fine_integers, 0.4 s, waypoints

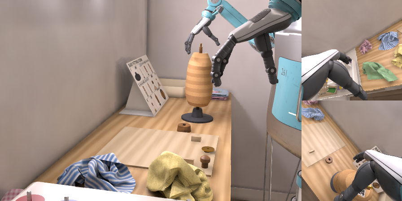R 230 -621 1138, -28 12 -95, 95 -13 -29, 96, tips 18 -22 118, 22 115 119, 4 116 120. L 409 320 1169, 0 0 -100, -100 0 0, 96, tips 15 12 123, 21 -106 124, 4 -106 125. Base. Camera 685 982 1289, -13 -96 -24, -99 13 2
22970,-62071,113817,-21630,-18716,1994,9600,1760,-2165,11776,2163,11537,11871,418,11562,12008,40887,31960,116880,22216,-22208,-28,9600,1516,1198,12310,2121,-10566,12424,410,-10620,12530,0,0,0

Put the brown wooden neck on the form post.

27231,-56632,100649,-23340,-18467,1074,9600,1686,-2128,11775,2159,11519,11878,397,11581,12056,40919,31907,116872,22213,-22210,-21,9600,1514,1197,12310,2122,-10566,12424,410,-10620,12530,11,-2,0
